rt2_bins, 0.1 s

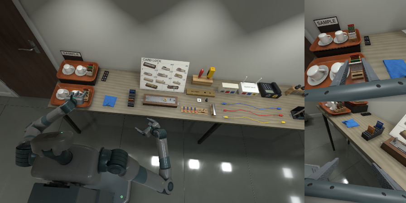R 449 -347 46, 52 54 -66, 72 -69 0, 118. L 640 179 139, 82 -1 -57, -1 -100 0, 45. Base. Camera -106 -382 1427, 49 -2 -87, 7 -100 6

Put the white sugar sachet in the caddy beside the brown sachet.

0 128 128 128 128 128 128 19 128 128 126 128 128 128 168 128 128 128
